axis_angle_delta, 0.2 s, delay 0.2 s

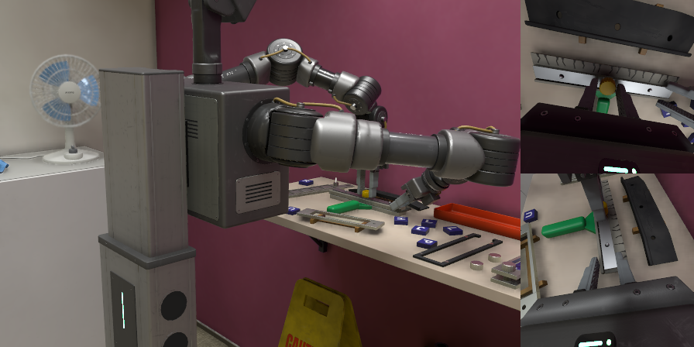R 574 -134 31, 1 77 -64, 100 -1 1, 30. L 578 -17 42, -1 0 -100, -7 -100 0, 34. Base. Camera -714 -1080 468, 63 74 -22, 76 -65 0

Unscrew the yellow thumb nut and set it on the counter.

right position: -0.1 0.0 -0.2; rotation: -0.28 0.96 -0.04 0.4
left position: 0.1 0.0 0.0; rotation: -0.01 0.00 -1.00 53.1
base: 0.0 0.0 0.0
